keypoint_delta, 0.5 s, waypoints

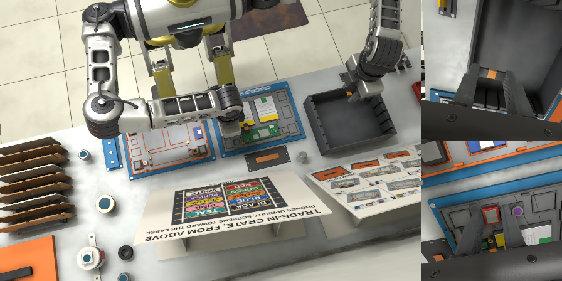R 27 976 333, 0 100 0, -24 0 97, 24. L 373 890 410, 0 100 0, 24 0 -97, 33. Base. Camera 989, -2 96 29, 100 2 0

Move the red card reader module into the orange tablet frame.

R499491499499499508502499492 L500500500499500504501500495 B500500500
